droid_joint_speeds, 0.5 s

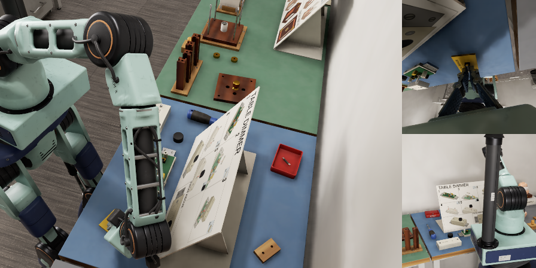R joints -2 61 -33 92 30 76 -39, 376 -117 884, -54 27 -79, -15 -96 -23, 6. Torso joints 430. Base. Camera 710 -442 1750, -25 61 -76, 89 46 7

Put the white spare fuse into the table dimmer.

[-0.02, -0.09, -0.02, 0.04, -0.04, 0.03, -0.01, 1.00, 0.000, 0.000, 0.000, 0.000]
